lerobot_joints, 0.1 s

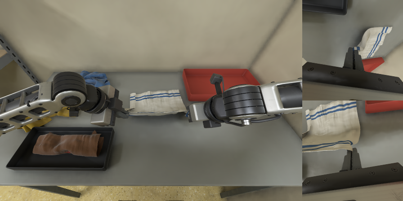R joints 96 54 -116 138 -134 64 86, 379 -149 111, 46 15 -88, 18 -98 -7, 2. L joints 48 49 -61 129 58 -74 -25, 383 94 111, 29 -39 -87, 94 -3 33, 2. Torso joints 418. Base. Head 0 49. Camera 118 0 488, 66 0 -75, 0 -100 0
{"right_j1.pos": 95.8, "right_j2.pos": 53.7, "right_j3.pos": -116.1, "right_j4.pos": 137.6, "right_j5.pos": -133.5, "right_j6.pos": 64.4, "right_j7.pos": 86.5, "right_grip.pos": 2, "left_j1.pos": 48.2, "left_j2.pos": 49.5, "left_j3.pos": -61.3, "left_j4.pos": 129.2, "left_j5.pos": 57.9, "left_j6.pos": -73.8, "left_j7.pos": -24.8, "left_grip.pos": 2, "t1.pos": 417.6, "forward.pos": 0.0, "left.pos": 0.0, "turn_left.pos": 0.0, "pan.pos": -0.1, "tilt.pos": 48.7}

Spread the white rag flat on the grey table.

{"right_j1.pos": 93.8, "right_j2.pos": 53.2, "right_j3.pos": -118.3, "right_j4.pos": 139.7, "right_j5.pos": -134.2, "right_j6.pos": 65.3, "right_j7.pos": 88.9, "right_grip.pos": 0, "left_j1.pos": 45.9, "left_j2.pos": 49.2, "left_j3.pos": -64.5, "left_j4.pos": 133.3, "left_j5.pos": 52.3, "left_j6.pos": -77.2, "left_j7.pos": -20.3, "left_grip.pos": 0, "t1.pos": 415.6, "forward.pos": 0.0, "left.pos": 0.0, "turn_left.pos": 0.0, "pan.pos": -0.1, "tilt.pos": 48.9}
